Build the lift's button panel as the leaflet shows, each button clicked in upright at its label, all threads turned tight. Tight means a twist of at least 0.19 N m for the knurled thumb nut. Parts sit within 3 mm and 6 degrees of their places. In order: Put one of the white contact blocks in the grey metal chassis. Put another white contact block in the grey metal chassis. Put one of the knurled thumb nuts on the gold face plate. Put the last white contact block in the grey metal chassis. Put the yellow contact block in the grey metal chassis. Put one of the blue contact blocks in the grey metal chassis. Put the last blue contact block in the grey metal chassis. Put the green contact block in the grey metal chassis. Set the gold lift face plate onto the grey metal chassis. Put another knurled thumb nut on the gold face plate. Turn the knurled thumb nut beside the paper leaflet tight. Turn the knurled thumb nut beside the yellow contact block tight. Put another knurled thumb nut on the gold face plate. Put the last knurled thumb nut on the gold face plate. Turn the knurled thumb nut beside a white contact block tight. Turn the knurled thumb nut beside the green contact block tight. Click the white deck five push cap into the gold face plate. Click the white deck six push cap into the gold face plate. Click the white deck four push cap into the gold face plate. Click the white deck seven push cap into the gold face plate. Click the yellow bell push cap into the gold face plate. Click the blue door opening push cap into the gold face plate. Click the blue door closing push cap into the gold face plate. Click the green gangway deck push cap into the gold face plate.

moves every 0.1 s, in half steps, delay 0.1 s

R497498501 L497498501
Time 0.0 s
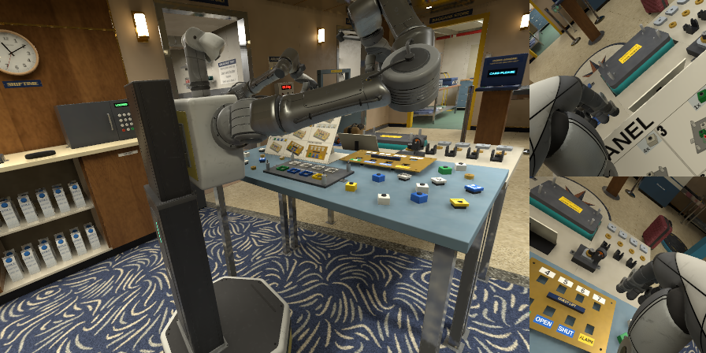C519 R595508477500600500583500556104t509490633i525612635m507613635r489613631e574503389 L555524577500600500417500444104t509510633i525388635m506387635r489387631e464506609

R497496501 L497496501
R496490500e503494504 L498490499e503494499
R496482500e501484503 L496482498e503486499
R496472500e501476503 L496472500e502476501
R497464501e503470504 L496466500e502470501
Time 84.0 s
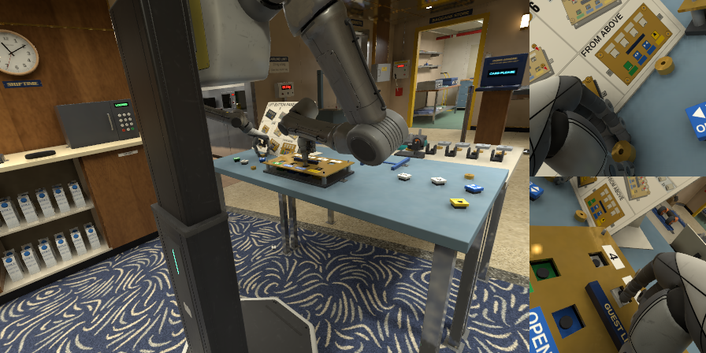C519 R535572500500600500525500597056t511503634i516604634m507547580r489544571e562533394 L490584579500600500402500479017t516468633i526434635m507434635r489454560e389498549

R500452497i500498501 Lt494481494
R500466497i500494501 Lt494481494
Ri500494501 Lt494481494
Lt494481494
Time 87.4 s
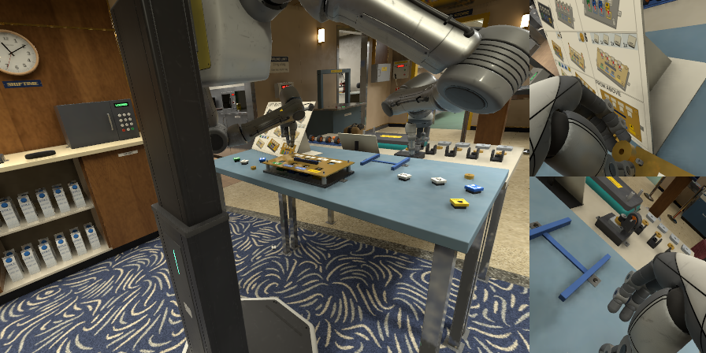C519 R626563464500600500562500579035t514526634i525577635m507576635r489544571e589502359 L525564540500600500513500401017t516468634i526435635m508434634r489454560e447542498

R619502454501516498500 Lt494480494
R616510455500514497500 Lt493481493m500507497
R606516458500514497500 Lt493481493
R583526466500512497500 Lt493481493
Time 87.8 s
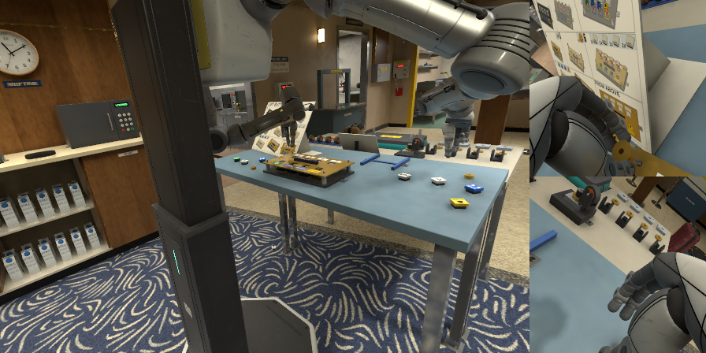C519 R651565454499600500570500572039t514523634i525578635m507578635r489544571e593496359 L526564540500600500513500401017t516468634i526434635m507434635r489454560e447542498

R552536478500508497500 Lt493481494
R523530489 Lt493481494
Lt493481494
R497500500 Lt493481494
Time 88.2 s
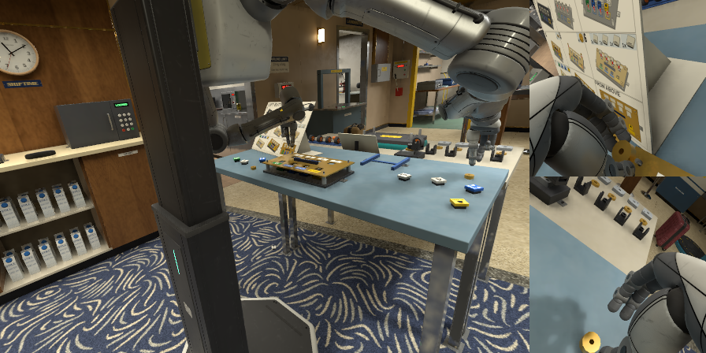C519 R664571449500600500574500567039t514523634i525578635m507578635r489544571e594497363 L526564540500600500513500401017t516468634i526434635m508434635r489454560e447542498

Lt493481494
Lt493481494
Lt493480494m499506498
R496498502 Lt493480494
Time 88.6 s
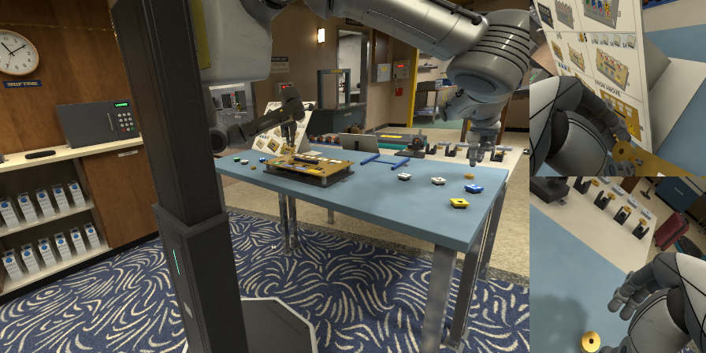C519 R665571449500600500574500567039t514523634i525578635m507578635r489544571e594497364 L525564540500600500513500401017t516468634i526434635m507434635r489454560e447542498

R495496504 L496500502t493481494
Lt493481493m500507497
Lt493481493
Lt493481493
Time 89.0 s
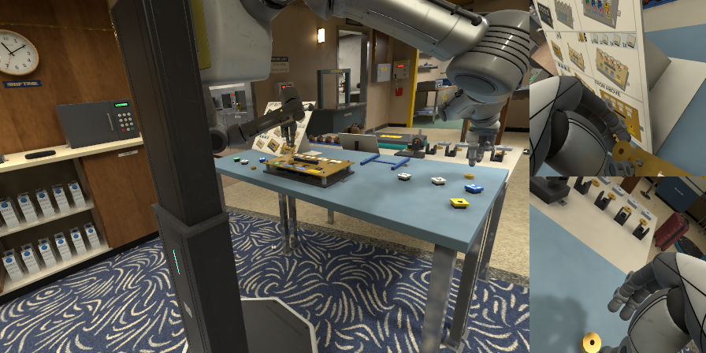C519 R664571449500600500574500568039t514523634i525578635m507578635r489544571e594497364 L525564540500600500513500401017t516468634i526434635m507434635r489454560e446542498

Lt493481494
R494504501 L497502500t493481494
R494528501500502500500 L497512500t493481494
R494552498t500502500i500498500m500498500 L498524499t493481494i498510497
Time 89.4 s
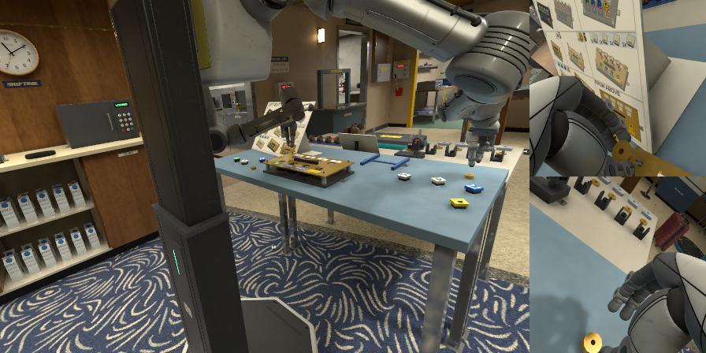C519 R664572450500600500574500567039t514523634i525578635m507578635r489544571e594497364 L525564540500600500513500401017t516468633i526434635m507434635r489454560e446542498

R494560498t501505500i500495500m500495500 L498524499t493481494
R496548499500500500500t501508500i500492500m500492500 L498518499t493481494
R497526498t502510500i500490500m500490500 L497510500t493481494i498511496
Rt501509501i500489500m500489500 L497508500t493481494
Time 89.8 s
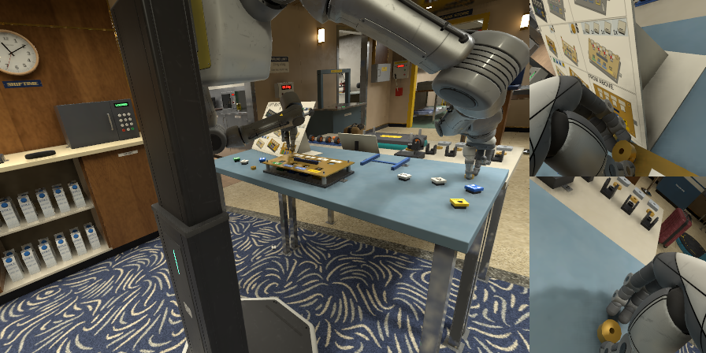C519 R664583449500600500574500567026t515529634i525572635m507572635r489544571e591503368 L525569540500600500513500401017t516468633i526434635m507434635r489454560e445543497

Rt501508500i500495500m500495500 L497506500t493481494
Rt500502499i499498499m500499499 L497506500t493481494
Rt501511496i499495497m500496497r500500497 Lt493480494
R497500500t502518493i498490496m500492495 Lt493480494
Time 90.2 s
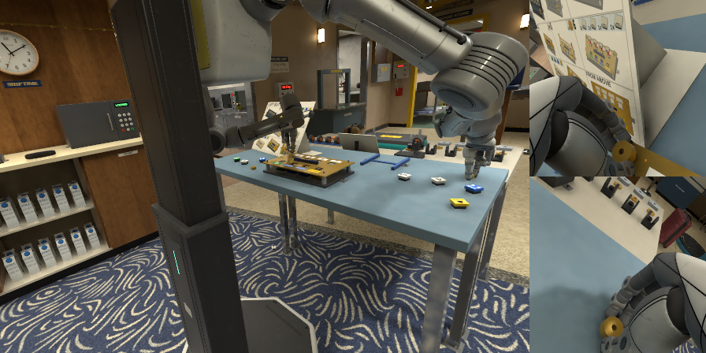C519 R664584449500600500574500567018t516533634i526568635m507567635r489544571e591504368 L525571540500600500513500401017t516468634i526434635m507434635r489454560e445543497

Rt502520493i498490497m500491496r500500497 Lt493480494
Rt502520493i498489497m499491497r500500497 Lt493481493
Rt502519494r500500497 Lt493480493
Rt501519494r500500497 Lt493480493
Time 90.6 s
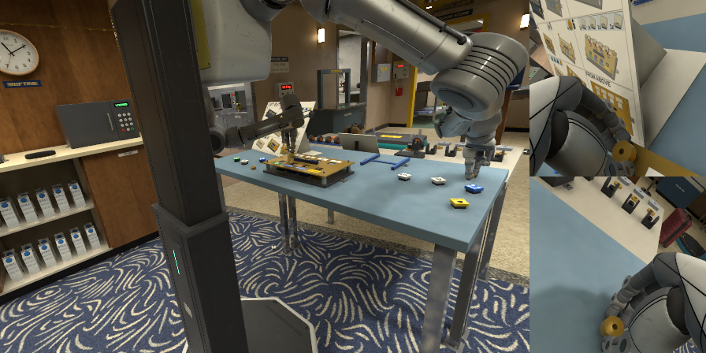C519 R664584449500600500574500567016t516534634i526567635m506566635r489544567e591504368 L525571540500600500513500401017t516468634i526434635m507434635r489454560e445543497

Rt501519494r500501497 Lt493481494
Rt501520494r500501497 Lt493481494
Rt501520494r500501497 Lt493481494
Rt501520493 Lt493481494
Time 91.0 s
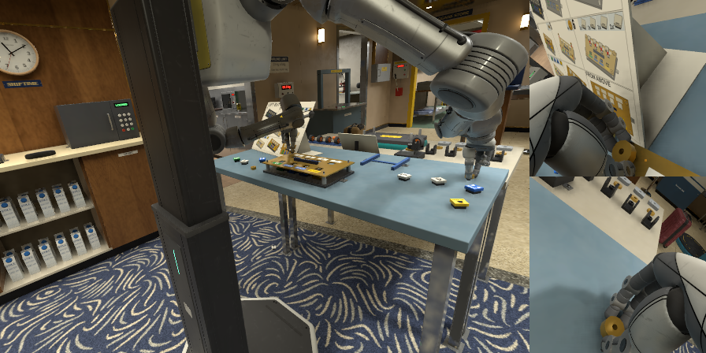C519 R664584449500600500574500567016t516534634i526567635m506566635r489545563e591504368 L525571540500600500513500401017t516468634i526434635m507434635r489454560e445543497

R497482500t502527489i498485495m500488495r500501498 L497500500t495472490i498514495m499510496
R497458500t503529488i497483494m500487494 L497502500t495470489i497515494m499511495e501500508
R484428501500488500500t503530488i497482494m500485494r500501499 L497502500500516500500t495470488i497516494m499512495e483500520
R459408503500470500500t502529488e529426452 L497500500500544500500t495469488
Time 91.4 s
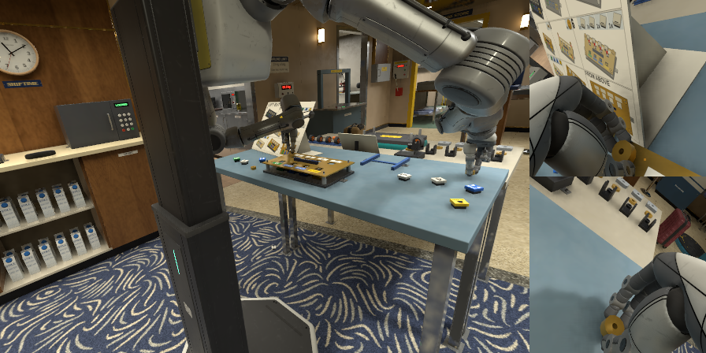C519 R663576449500600500573500569015t516535634i526567636m506565635r489546561e593500365 L525571540500600500509500400016t516468634i525434635m507435634r489454560e443543498

R428412505500446500500t502530487 L497500500500576500500t495469488
R400432510500424500500t502530487m500486493 L496500502498604499500t495470488i498517494e398472592
R383458510500410503500t502530487i496482493 L496500502498620499500t494473490i498515495m500509496
R380476510500406503500t502530488 L497500500498626499500t495470488i497517493m499511495e397430638
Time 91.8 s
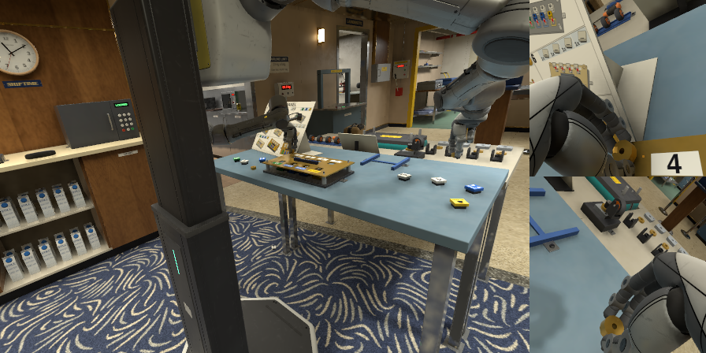C519 R648563451501600500540500592015t516535634i527567636m507565635r489546560e597486356 L525571540499600500455500411015t516467633i526434635m507436634r489454560e430540509

R380488510500406503500t502530488 L499500502498626499500t495470488
R377494510500404503500t502530487 L497500500496626499500t495470488m499510495
R377496511500404503500t502530487 L498500499496626499500t495470488
R376496512500404503500t502530487 L497500498496628499500t495470488
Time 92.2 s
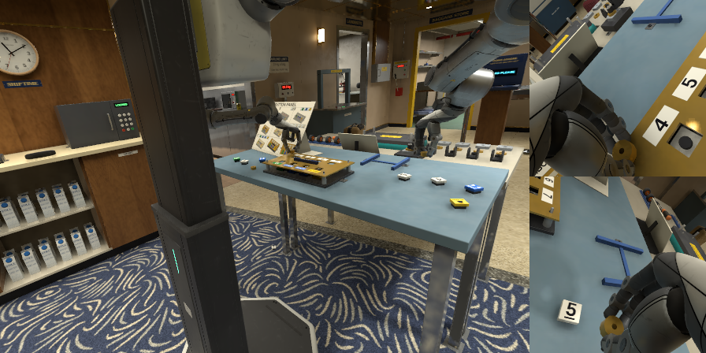C519 R624562453501600500475500597015t516535634i526567636m507565635r489546560e602472356 L526571541499600501402499478015t516467634i526434635m507436634r489454560e414523538

R381496511499408504500t502530487 L496500499496622499500t495470488i497517494
R391496508498414503500t502530487 L494500501496612499500t495470488
R395498506499418502500t502530487 L496500502497606500500t495470488
R394498508500418503500t502530487 L496500502499604502500t494471489i497518493e606432544
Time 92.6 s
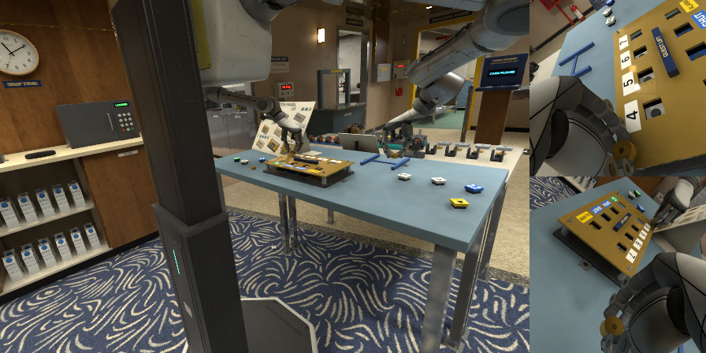C519 R601562455501600500423501564015t516535634i526567636m507565635r489546560e604475362 L526571541500600501419500558015t516466633i526433635m507436634r489454560e423493566

R393496509500418503500t502530487 L496500499499608502500t494472489
R387496513499414502500t502530487 L496500499496616502500t494472489
R380498513498408499500t502530488 L496500499498624503500t497478492i497515494m500509496
R376498512500406500500t502530488 L496500499499626502500t498491498i499506499m500504499
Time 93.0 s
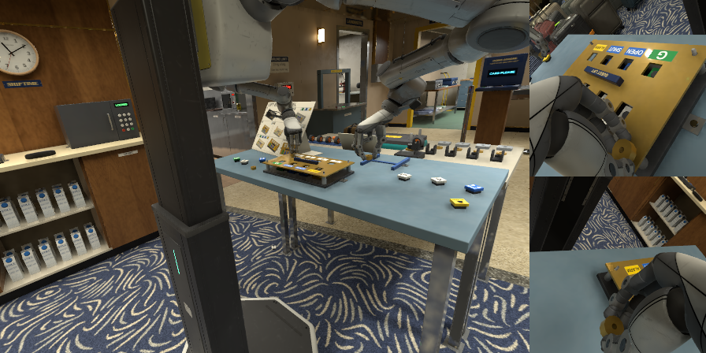C519 R579561457500600500401500510015t516535634i526567636m507565635r489546560e606480374 L526571540500600500483500599015t516466633i526433635m507435634r489454560e443484571

R377498511499406502500t502530488 L494500501500624503500t500500499i500499500m500499500e619496477
R377498510499406502500t502530487 L494500501500598503500t500500499
R384500511498412499500t502530487e483528628 L496500502500562503500t500500499i500499500
R410506509500432500500t502530487 L497498500502530501500t500501500m500500499
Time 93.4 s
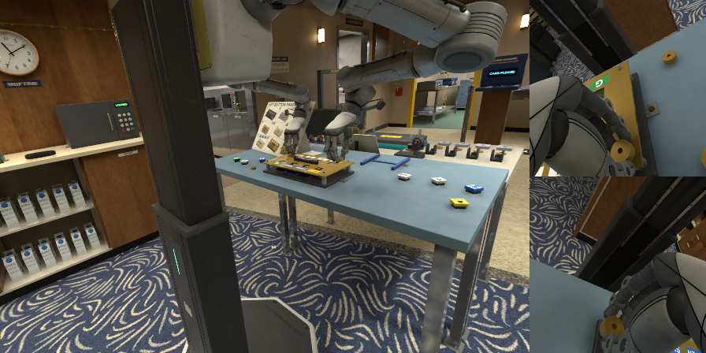C519 R555562459500600500415500447015t516535634i526567636m507565635r489546560e605487395 L526572540500600499556501583019t516468633i526431635m507433635r489454560e464483568

R439512506500456500500t502530487 L497498500t500502501i500498500m500498500
R470510501499478502500t502530487 Lt499505501i500495500m500494500r500501503
Rt502530488 Lm500494501r500502506
R498500499t502530488 Lm500494500r500503507
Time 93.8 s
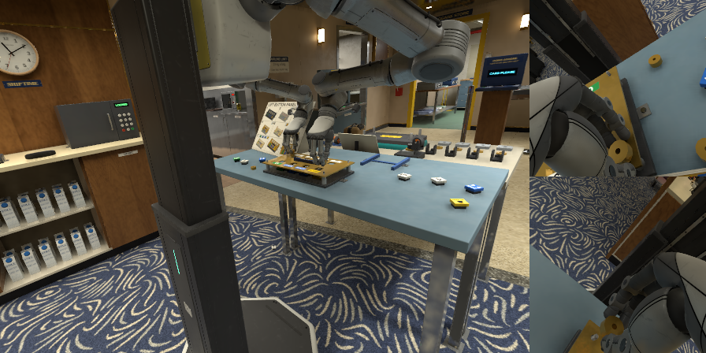C519 R545564460499600500434499425015t516535634i526567636m507565635r489546560e602491411 L525572541500600500563500578029t515472634i526426636m507427635r489455563e468483567

Rt502530488 Li499499500m500498500r500502507
Rt502530487
Rt502530487 Lm500501500r500500503
R500498497t502530487 L498498496
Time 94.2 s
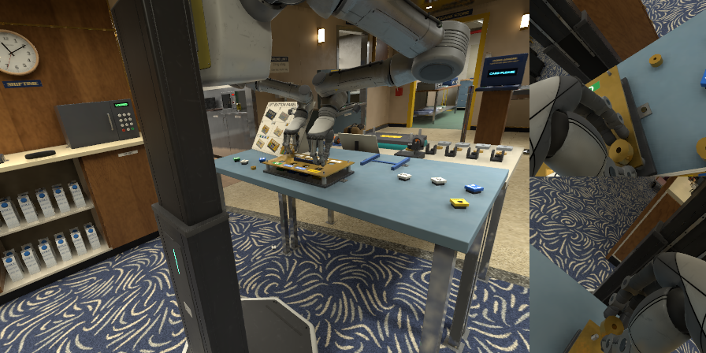C519 R545564460499600500433499426015t516535634i526567636m507565635r489546560e602491411 L526572541500600500562500578031t515473634i525426636m507425635r489457570e468483567

Rt502530488
Rt502530488 L498498496
Rt502530488
Rt502530488 Lr500500501
Rt502530487
R500506497t502530487 L498498499500488500500
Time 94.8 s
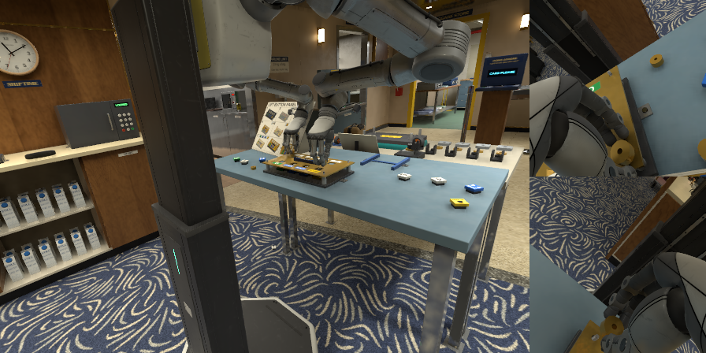C519 R545564460499600500433499426015t516535634i526567636m507565635r489546560e602491410 L526572540500600500562500578031t515473634i525426636m507425635r489457571e468483567

R502518497t502530488 L498498499500462500500
R502526497t502530488 L497498500500430500500
R500522497t502530488 L494500501500400500500e417504520
R497516498t502530488i496481493 L494498501501382498500
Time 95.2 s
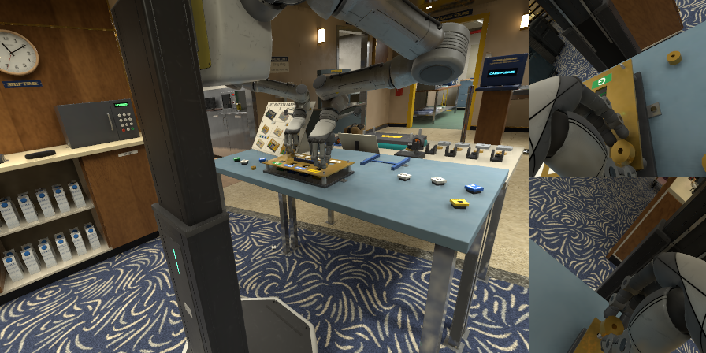C519 R545568460499600500433499426015t516535634i526567636m507565635r489546560e601493410 L526572540499600500533500594031t515473634i525426636m507425635r489457572e457484570

R497510498t502530488 L494498501500374497500
R498508499t502530488 L496498499500376497500
R500506497501500498500t502530488 L497500498500380497500
R500504497t502530488 L499498494500386497500e384566459
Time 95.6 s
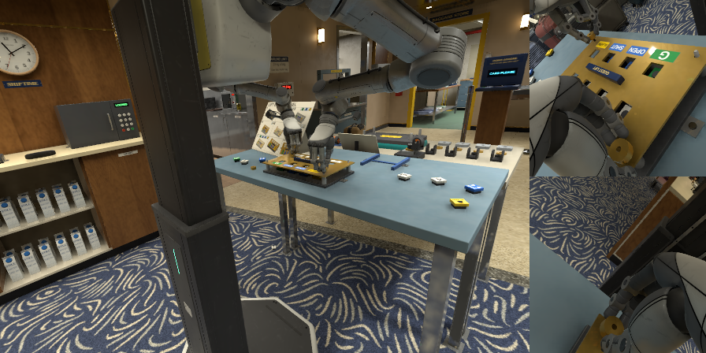C519 R545570460499600500433499426015t516534634i526566636m507565635r489546560e600494410 L525572541499600501458499591031t515473634i525426636m507425635r489457572e440484572

Rt502530488 L500498493500386497500e383616424
Rt502530488 L497500493501384498500
Rt502530488 L499498494502380497500e429648368
Rt502530488 L500498497505374496500
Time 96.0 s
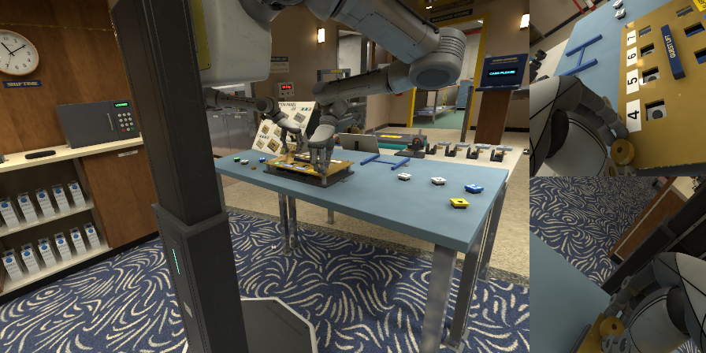C519 R545571460500600500433500426015t516534634i526566636m507565635r489546560e600495410 L525572540498600499406498533031t515473634i525426636m507425635r489457572e418502560

Rt502530488 L498500499504370498500
Rt502530488 L500500497506372499500
R501500498t502530488 L500500497504372501500e573604339
Rt502530488 L500498497504372501500t500499500i500503499m500501500
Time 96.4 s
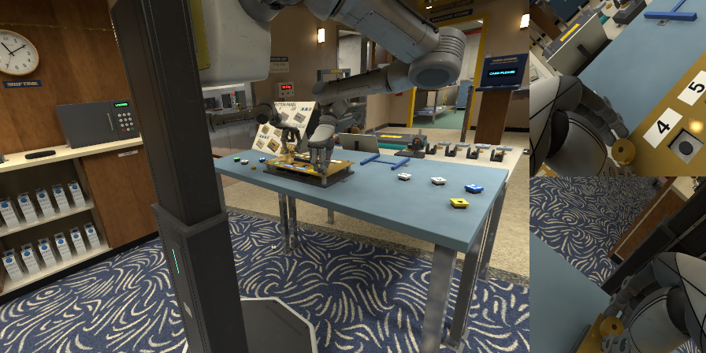C519 R545571460500600500433500426015t516534634i526566636m507565635r489546560e600495410 L525572540500600498414499448031t515473634i525426636m507425635r489457572e416530527

Rt502530488 L501498496503372502500t501496501i500506500m500504501e621556368
Rt502530488 L499500494503380502500t501492500i500509500m500508500
Rt502530488 L499498494503408502500t502490500i500509500m500510500
Rt502530488 L499498494502440504500t500500499i500502500m500505500
